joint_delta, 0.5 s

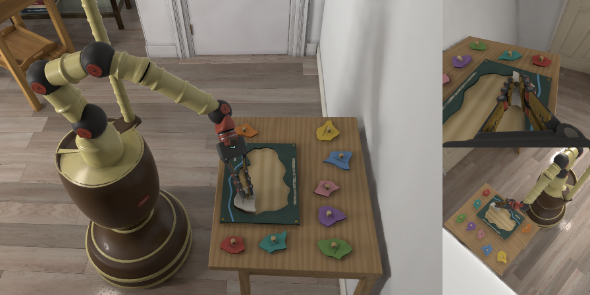R joints -33 -22 81 67 109 -50 110, 633 155 66, 70 -41 -59, -50 -86 0, 13. Torso joints 46. Camera 1145 -432 1239, -46 45 -77, 76 65 -8

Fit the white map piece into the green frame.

R500507509496490504515487
